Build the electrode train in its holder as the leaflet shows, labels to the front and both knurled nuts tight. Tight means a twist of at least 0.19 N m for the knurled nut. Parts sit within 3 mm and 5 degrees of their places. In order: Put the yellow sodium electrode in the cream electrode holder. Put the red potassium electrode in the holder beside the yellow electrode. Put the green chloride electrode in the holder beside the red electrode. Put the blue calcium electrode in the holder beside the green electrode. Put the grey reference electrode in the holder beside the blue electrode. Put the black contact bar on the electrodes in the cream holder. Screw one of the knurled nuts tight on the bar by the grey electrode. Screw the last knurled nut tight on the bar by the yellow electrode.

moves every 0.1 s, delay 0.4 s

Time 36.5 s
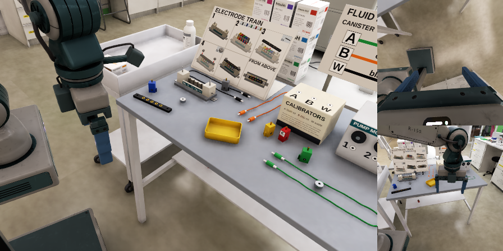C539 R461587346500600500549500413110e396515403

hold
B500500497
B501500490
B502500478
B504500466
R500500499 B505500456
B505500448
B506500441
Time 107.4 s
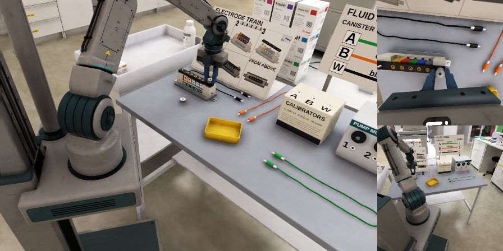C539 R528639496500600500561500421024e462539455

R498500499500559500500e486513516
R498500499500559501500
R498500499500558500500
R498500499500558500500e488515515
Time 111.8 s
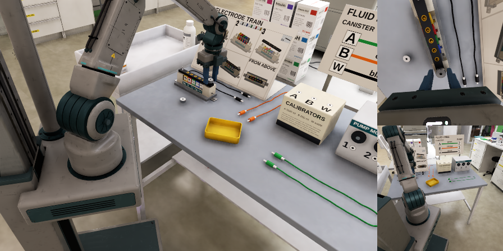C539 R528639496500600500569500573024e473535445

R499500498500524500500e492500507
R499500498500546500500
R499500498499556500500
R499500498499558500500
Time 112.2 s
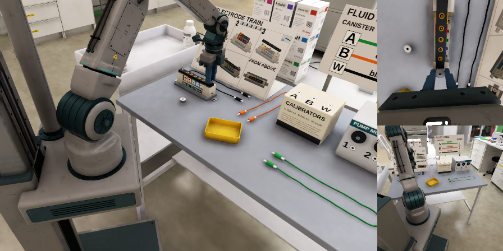C539 R528639496500600500565500576023e473535444

R499500498499559500500e486505513
R498500498499559500500
R498500499500559500500
R498500499500558500500e486508515
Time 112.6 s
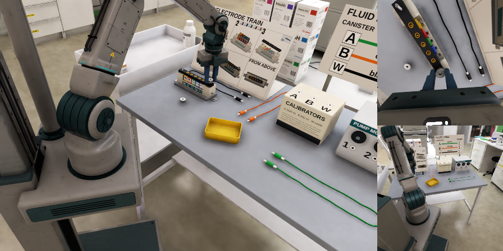C539 R528639496500600500599500516023e469536449

R498500499500558500500
R499500499500558500500
R499500499500558501500e487511516
R499500499500559501500
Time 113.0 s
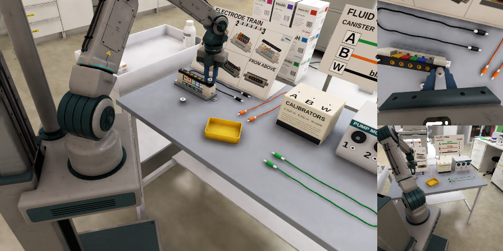C539 R528639496500600500577500436022e463538454

R499500499499559500500
R499500499499558500500
R499500499500558500500e488514515
R499500499500558500500
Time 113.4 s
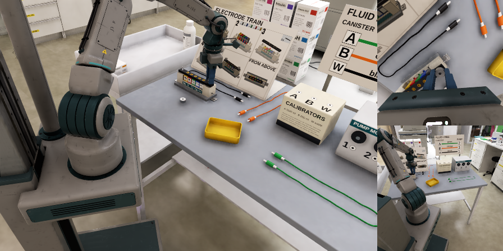C539 R527639496500600500501500400022e457543460

R499500499499558500500
R499500499500558500500e489517515
R499500499500559500500
R499500499499559500500
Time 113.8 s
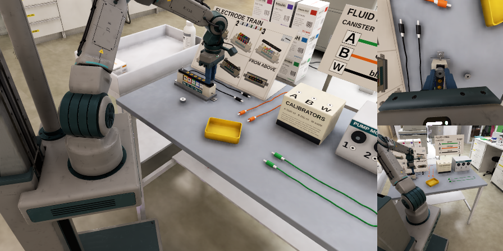C539 R527639497500600500419500442022e452548466

R499500499499558500500
R499500499500554500500e492518512
R499500499500534500500
R498500499500513500500
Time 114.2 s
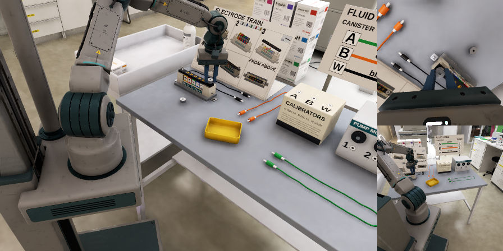C539 R528639497500600500401500513022e448555471

hold
hold
R498500499500500501515
R498500499500500501512
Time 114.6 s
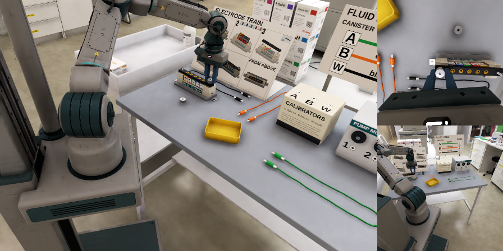C539 R528639497500600500420500560022e446559474

hold
hold
R500500500500496500500
R500500500500477500500
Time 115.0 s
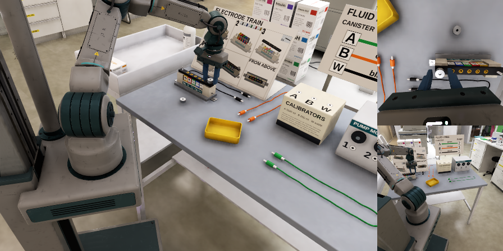C539 R527639496499600500420499560034e446559474

R500500500500456500500
R500499500500445500500e506485490
R500499500500443500500
R499500500500443500500
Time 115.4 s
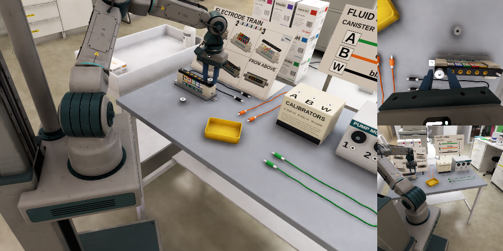C539 R527639497499600500409499540034e446558474

R499500499500443500500e508485487
R500499498501444500500
R500499499501444500500
R500499499500443500500e510487488
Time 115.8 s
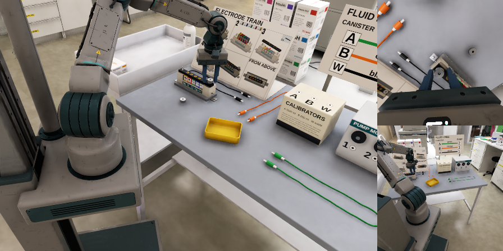C539 R527639497499600499405499468034e450551469

R500500499500443500500
R500500500500443500500
R501499499500444500500e512490487
R500499499500444500500
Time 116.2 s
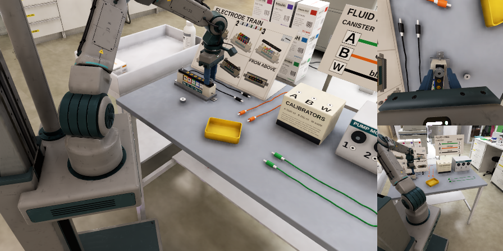C539 R527639496500600500461500408034e454545463

R500500500500443500500
R500500499500443500500e512493487
R501500499500444500500
R500500500500444500500
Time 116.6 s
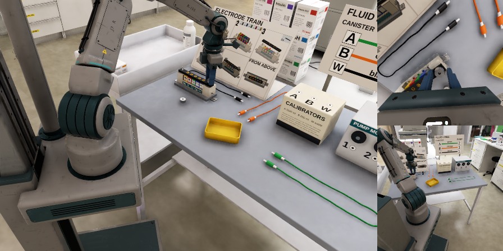C539 R527639496500600500543500410034e460540457

R501499500500443500500
R501499499500443500500e512495489
R500500500500443500500
R500501500500444500500
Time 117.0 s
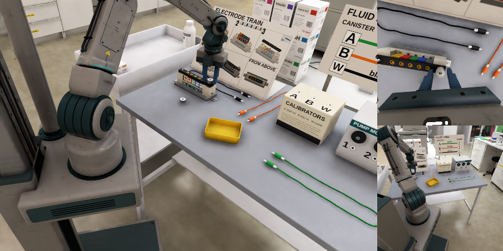C539 R528639496500600500596500472034e465537451

R501500500500444500500e512498489
R501499500500443500500
R500500501500443500500
R500500501500444501500e511498490
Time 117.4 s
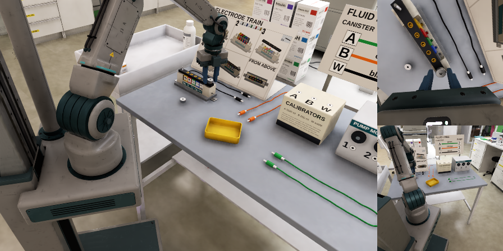C539 R528639496500600500585500553034e471535446

R500500500500448501466
R499500500501467500500
R500500500501488500500
R500499500500498500500
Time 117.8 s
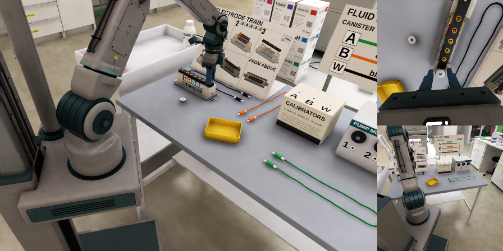C539 R528639496500600499516501599034e476535442

R500499500500504500500
R500500499500524500500
R500500499500545500500
R500500499499555500500e486502512
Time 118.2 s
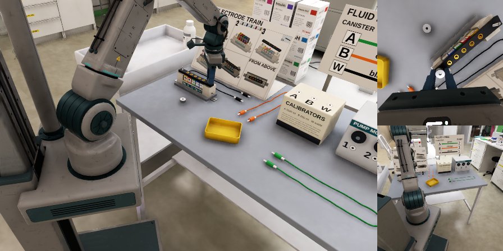C539 R528639496500600500487500599022e478534440

R500500498499557500500
R500500498499557500500
R499500498499556500500e487503513
R499500498499556500500
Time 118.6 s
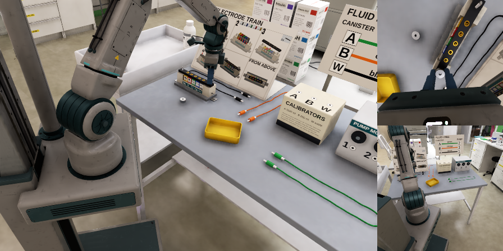C539 R528639496500600500540500592022e475535443

R499500498499557500500
R499500498499557501500e487505513
R498500498499557501500
R498500498499557500500
